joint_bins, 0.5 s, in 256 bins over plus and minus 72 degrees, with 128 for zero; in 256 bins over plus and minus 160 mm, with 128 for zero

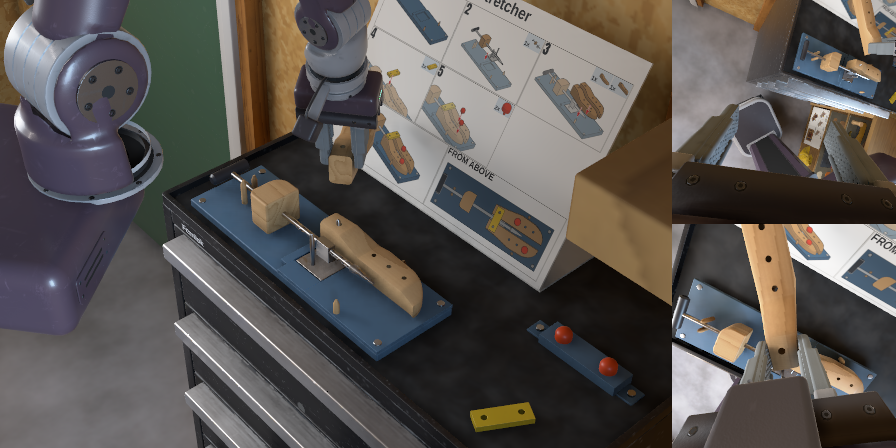R joints 41 19 37 111 -103 -9 65, 337 -382 135, 23 0 -97, -3 -100 -1, 31. L joints -18 3 5 132 43 32 131, 336 12 323, 11 -42 -90, -54 -79 30, 94. Torso joints 939. Base. Camera -737 -585 917, 76 15 -63, 19 -98 -1

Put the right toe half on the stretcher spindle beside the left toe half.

123 104 156 123 168 140 145 0 128 128 128 128 128 128 128 255 128 128 128 128
